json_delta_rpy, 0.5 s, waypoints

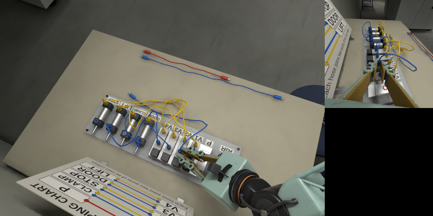R 684 690 86, 69 -17 -70, -24 -97 0, 12. Camera 647 814 839, 22 -31 -92, -90 -42 -8

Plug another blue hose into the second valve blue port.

{"arm": {"position": {"x": 0.2, "y": -0.1, "z": -16.5}, "rotation": {"roll": 0.1, "pitch": 0.7, "yaw": 0.1}, "grip": 0.00}}
